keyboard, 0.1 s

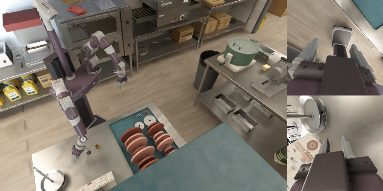R -526 1300 505, -40 80 -44, 21 55 81, 37. L -192 1110 1120, 0 100 0, -51 0 -86, 94. Base. Camera 1398, 0 75 67, 100 0 0

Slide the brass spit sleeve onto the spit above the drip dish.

R> d11 w10 i2 q3 j2
